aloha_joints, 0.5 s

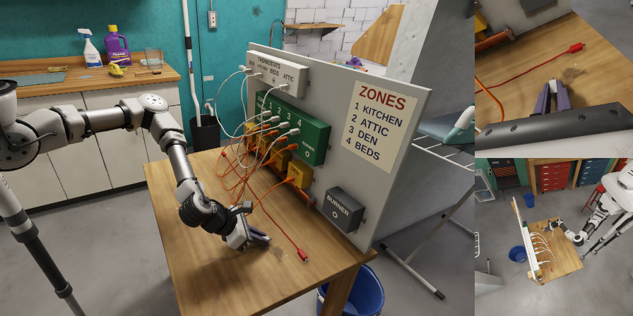R joints -34 85 117 119 163 68 -98, 756 -192 18, 75 -15 -64, -21 -98 -1, 13. Torso joints 607. Base. Camera 494 -615 585, 34 78 -52, 91 -40 0
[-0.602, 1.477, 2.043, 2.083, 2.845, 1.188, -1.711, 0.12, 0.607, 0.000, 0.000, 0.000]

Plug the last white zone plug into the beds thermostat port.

[-0.710, 1.638, 1.875, 2.249, 2.632, 1.250, -1.655, 0.00, 0.608, 0.000, 0.000, 0.000]
